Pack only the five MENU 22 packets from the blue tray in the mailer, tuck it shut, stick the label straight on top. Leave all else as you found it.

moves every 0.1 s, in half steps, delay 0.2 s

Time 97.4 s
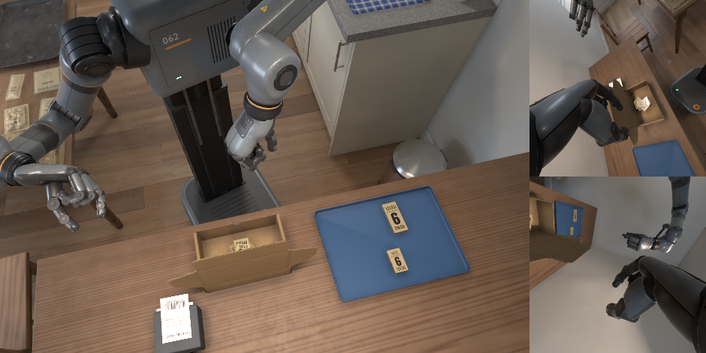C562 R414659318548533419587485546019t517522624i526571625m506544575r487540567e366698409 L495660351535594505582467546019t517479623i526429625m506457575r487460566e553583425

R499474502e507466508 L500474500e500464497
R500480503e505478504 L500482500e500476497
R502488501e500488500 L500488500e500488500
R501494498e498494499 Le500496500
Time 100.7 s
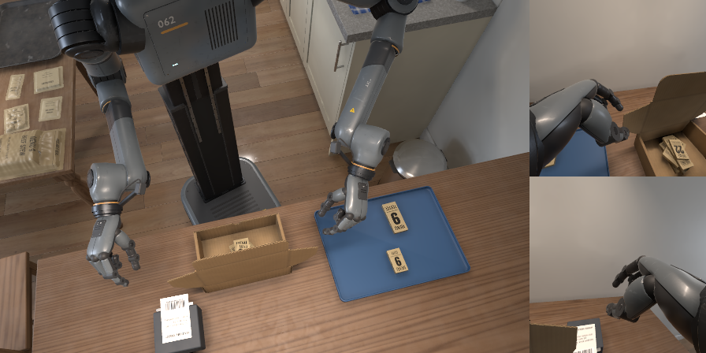C562 R418715304542576450461466415019t517522624i526571625m506544575r487540567e380691433 L535722336438575476466502594019t517479623i526429625m506457575r487460566e572660454

R517562495550502463500 L509538476522454518500
R527558496544498464500 L503534477522454515500
R532544498533496472500 L493524479520462511500
R534526499521496483500 L487516484515472507500
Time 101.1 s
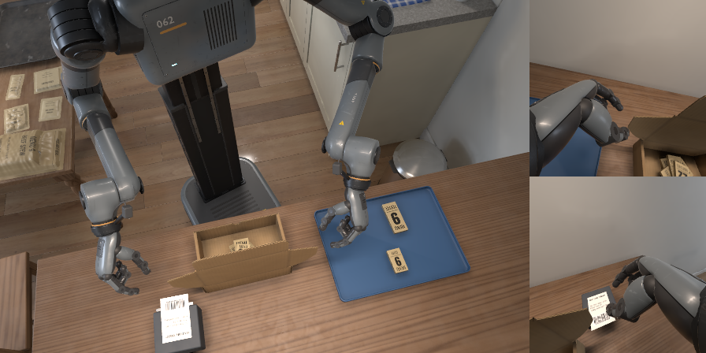C562 R422729304561576478455511412019t517522624i526571625m506544575r487540567e372691420 L537731331437570466438481576019t517479623i526429625m506457575r487460566e562676453

R524512502511498493500 L489506491507484503500
L497502497
R503498503500500500500
hold
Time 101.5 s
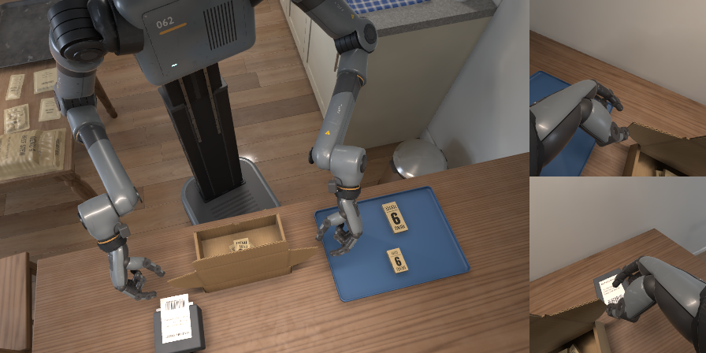C562 R428734304570571490459528413019t517522624i526571625m506544575r487540567e372692416 L535734328440570461426471561019t517479623i526429625m506457575r487460566e557681451

hold
R504502501 L490500500
R515502504t500502500i500498500 L480502499500498500500t500498500i500502500
R529502508500502500500t500503500 L468502498500496500500
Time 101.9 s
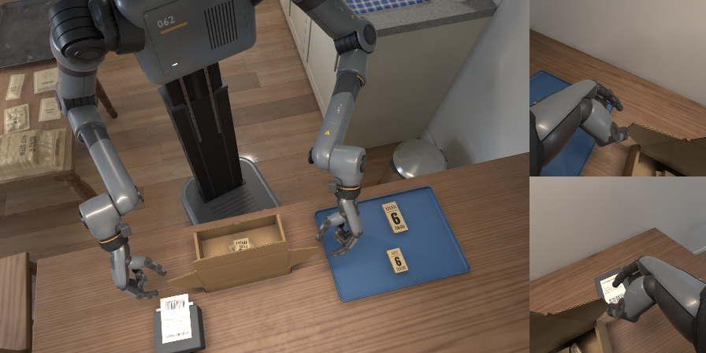C562 R429734304570571490459528413019t517522624i526571625m506544575r487540567e372692416 L535734328440570461426471561019t517479623i526429625m506457575r487460566e557681451

R541500510t500508499i499493499m500500498r500500498 L459500493t500494499i499506499m500500498r500500499
R541500510t500504500i500497500m500499500r500501500 L461500492t500497500i500503500m500499500r500500501e487510487
R531500507t500504500i500496500r500500501 L469500493t500497500i500504500e492506488
R520500503t500502500i500497500m500500501r500500501 L481500495t500498501i500503501m500500501r500500501
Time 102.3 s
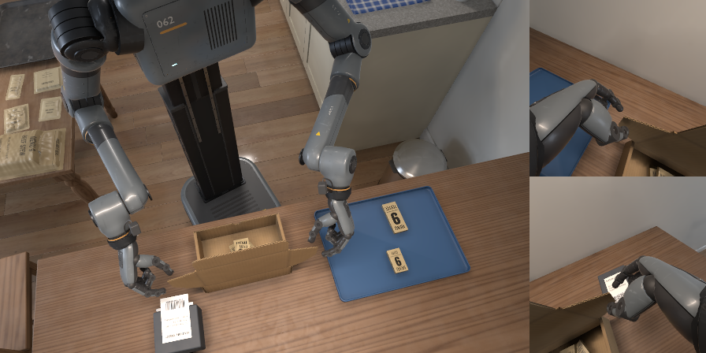C562 R435734306570571489458528414012t517526623i525567624m506544574r487540566e377695417 L528734327441570460425471560014t517475623i525433624m506457574r487460566e553684449

R510500503t500503500i500496500 L488500498t500497500i500504500
Rt500499500i500499500 L496500499t500497500i500504500
Rt500505499i500496499m500500499r500500499 Lt500496500
R500500500t500502500i500498500m500500501r500500499 Lt500498500i500504499r500500499
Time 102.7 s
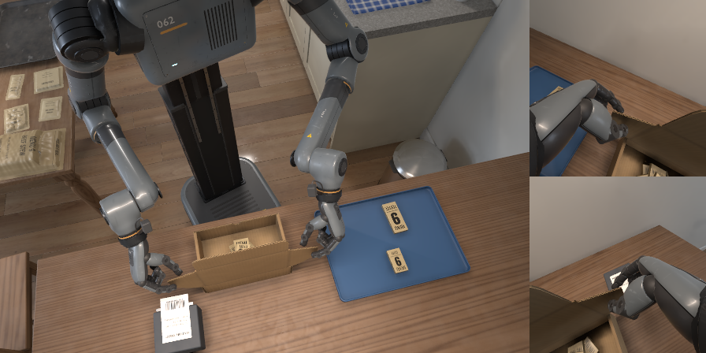C562 R439734307570571489458528414007t517529623i525563625m506544575r487540567e379696417 L524734326441571460425471560009t517472623i525437625m506456575r487460567e552685448

Rt500504499i500496499m500500499 L500500500t499500500i500502500
Rt500499501i500501501m500500501r500500501 Lt500496500i500504500
Rt500502501i500497501r500500501
Rt500502501 Lt500496500i500505500
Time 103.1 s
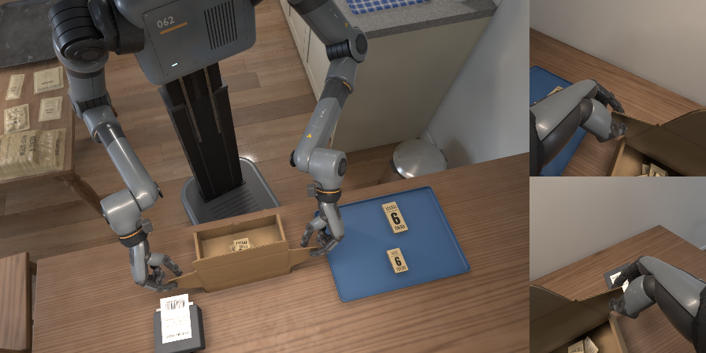C562 R439734307570571489458528414003t517532623i525560624m506544575r487540566e379696417 L524734326441570460425471560004t517470623i525441625m506456575r487460566e552685448

Rt500505500i500495500 Lt500496500i500505500
Rt499506500i499494500 Lt500496500i500505500
Rt499505500i499494500 Lt500496500i500505500
Rt500505500i500494500 Lt500496500i500502500
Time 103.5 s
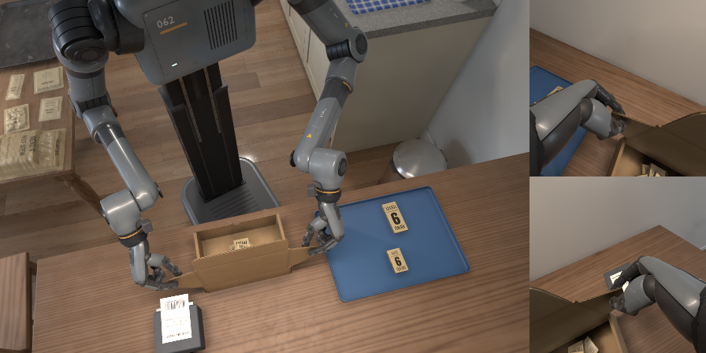C562 R439734307570571489458528414000t517536624i524557625m506544575r487540567e379696417 L524734326441570460425471560000t517464623i524446625m506456575r487460566e552685448

Rt501502499 Lt500498499i500505498
Rt501506498i499492497m500500498r500500499 Lt501492497i499511495m500500498r500500498
Rt502511496i499489495m500500497r500500497 Lt502485494i499514493m500500497r500500497
Rt502514495i499489495 Lt503482494i499512494m500500497
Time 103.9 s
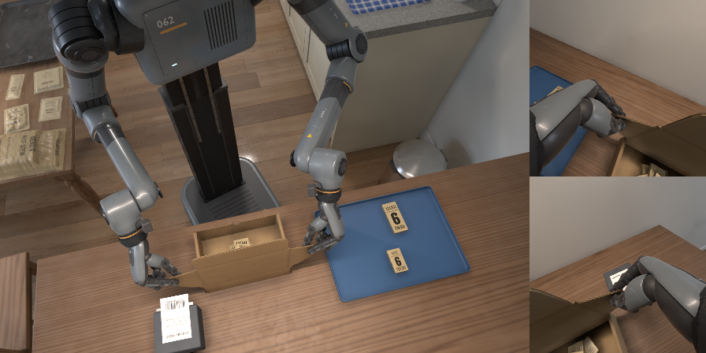C562 R439734307570571489458528414000t516537624i524552625m506544575r487540567e379696417 L524734326441570461425471560000t516465624i524450625m506456574r487460566e552685448

Rt503515495i499492496m500500497r500500497 Lt504482494i499510495m500500497r500500497
Ri499492496m500500497r500500497 Li499509495m500500497r500500497
Rt504516495m500500497r500500497 Lt504486495i499512494m500500497
Rt504516494m500500497r500500497 Lm500500497r500500497
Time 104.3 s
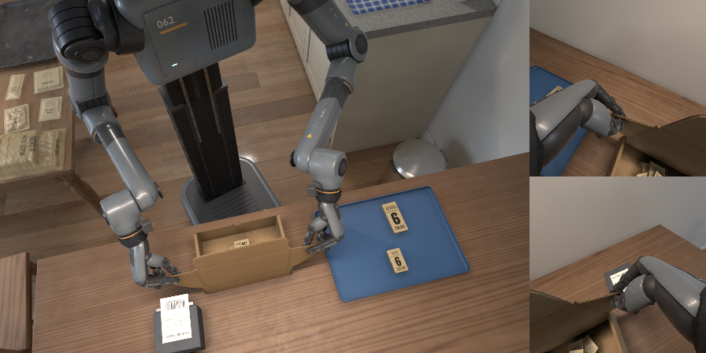C562 R439734307570571489458528414000t515537624i524549624m506544571r487540563e379696417 L524734326441570461425471560000t515461623i524450625m506456570r487460562e552685448

Rt504517494i499492496m500500497r500500497
Ri499491495m500500497 Lm500500497r500499497
R497500510500508500500i499491495m500500497r500501497e506500515 L497500510500492500500
R498500522501518498500i499491495m500500497e522502536 L494500521500482500500t504487495m500500497r500499498
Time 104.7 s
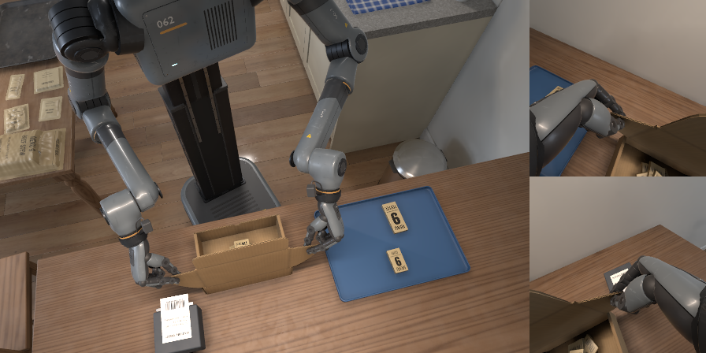C562 R439734307570571489458528414000t515537624i524549624m506544567r487540559e379696417 L524734326441570460425471560000t515461623i524450624m506456567r487459559e552685448

R499500533500526497500i499491495e530500549 L488500531500476503500
R503500541500530497500t504517494i499490495m500501498r500501499e528496551 L482500535501470506500
R511502544504534495500t505519493i499490494e525494548 L474502536502466507500t505488496m500499499r500499499
R516504547506538492500r500501499e525492543 L465504534504464508500
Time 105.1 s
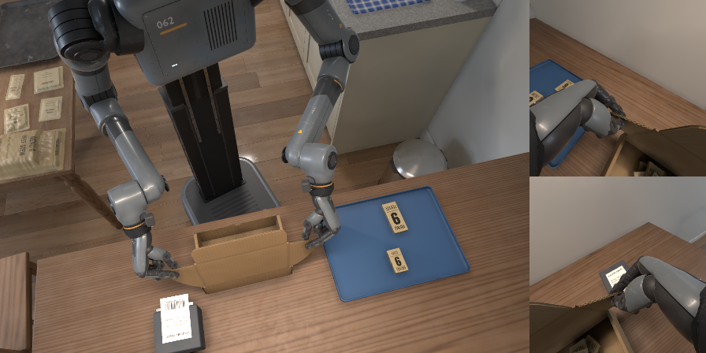C562 R439734313568570478444530422000t514538623i524549624m506544564r487542557e384695426 L522734331448570451417469546000t515460622i524449625m506456564r487458557e546690454

R523504544508538491500t506515495i499488494e522492533 L459504529504462511500i499515493
R529506541510538490500t506509497i499484493e518496522 L454506525504464514500
R534508538510536488500e514500508 L451508520503466515500t506492497
R534512535511534486500e507502501 L453510516505466517500
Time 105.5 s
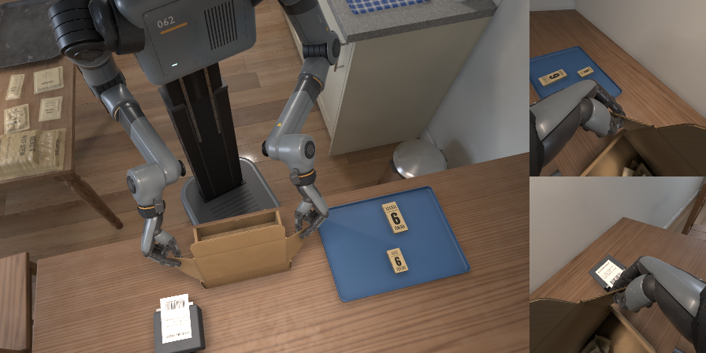C562 R441735321563568463426537444000t515544622i524554625m506545564r486542556e388694433 L516735338458568440410462520000t515459622i524448625m506455564r486457556e534697459

R534514528513532484500e505506491 L457512512506468518500
R535514523513532484500e504508485 L458514507505468519500t505487495
R532516521513528484500t506514495e503508484 L462516506503472518500
R528518520511522486500e503506487 L467516507503476518500
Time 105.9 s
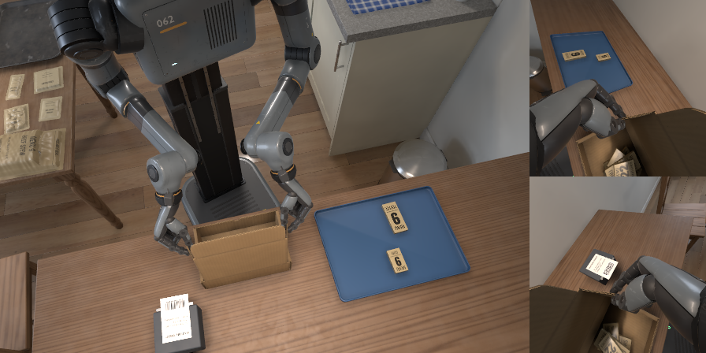C562 R447736328559565451419549467000t515540623i524553625m506545564r486542556e389694433 L508736341466565432413451496000t516463623i524449624m506455564r486457556e521701460

R522522520509516489500e504502498 L470520509503484515500
R518526519508508491500 L473526512501490511500
R512532523506502492500 L479530517
R507536523 L482534519i499513494
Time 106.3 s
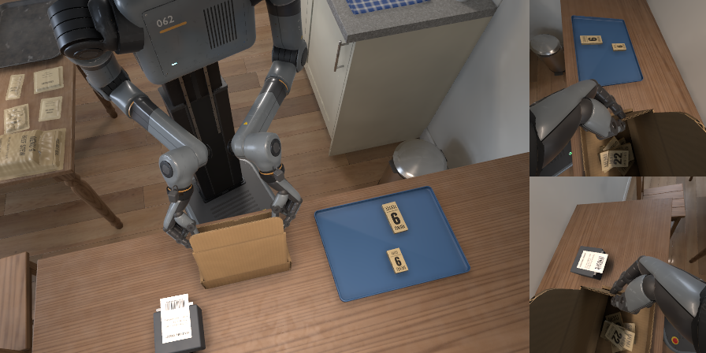C562 R450738332556563446419556482000t513538623i524552625m506545564r486542556e390694433 L504739344472562427420443482000t515465623i524449624m506455564r486457556e513702461

R505538519 L486536517
R505538517504496498500t510518494 L489538514
R502538514 L493536512
R494536513 L497534513e495498516
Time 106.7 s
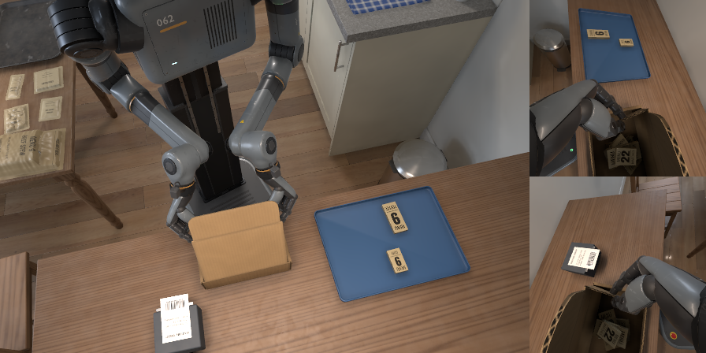C562 R449745337556562445420557483000t513537623i524552625m506545564r486542556e389692437 L502745349472562427420443482000t515465623i524450624m506455564r486457556e512701466

R490530510502494501500 L503530512502506501500e489498517
R488526506500490503500 L508526509501510498500e493498515
R488520503500488503500 L509520505503512497500t508483495i499511495
R488514498502488504500 L507514501501512496500
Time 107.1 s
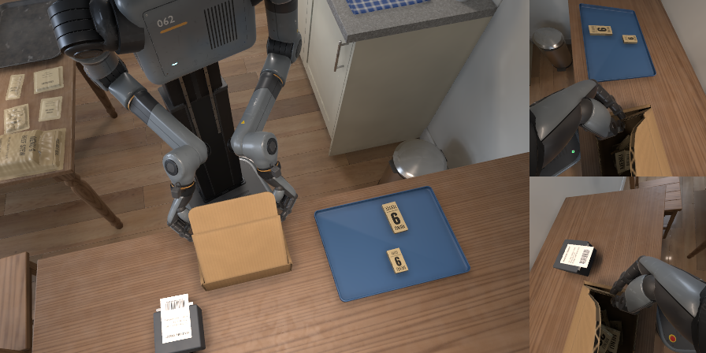C562 R447750339557562446419556480000t514538623i524552625m506545564r486542556e387691438 L504750352471563428419444484000t514465623i524450624m506455564r486457556e510701470

R494510498502490504500 L504510498503510497500
hold
hold
R498506499t507514495i499488495
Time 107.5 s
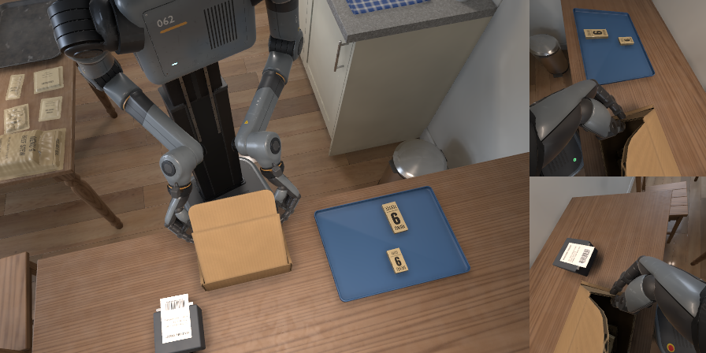C562 R446751339557563448419553475000t514538623i524552625m506545564r486542556e385690438 L505751353469564429416446488000t515465623i524450624m506455564r486457556e512701471

Rt503505499i500496499 Lt509485495i499509496
R499506502t500499500i500501500e489500494 Lt508487496i499507497
Lt508488497i500506498
R499504502t500499500i500502500 Lt507489497i500505498
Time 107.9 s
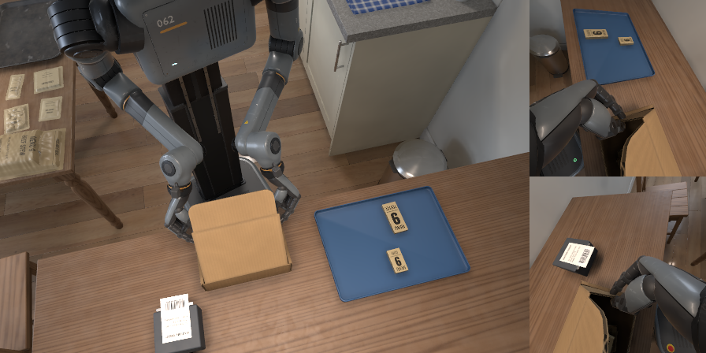C562 R446752340558563448419553475000t514536624i524552625m506545564r486542556e384690437 L505751353469564429416446488000t515465623i524450624m506455564r486457556e512701471

R499502504t500499500i500502500 Lt506490497
R497500520t501496500i501506500m500500501r500500501 Lt506491498i500505498
R490500538501498498500t502499499i501504499m500499504r500499503 Lt505491498
R484498549506484499500t502495500i501508500m500499506r500499505 Li499504499
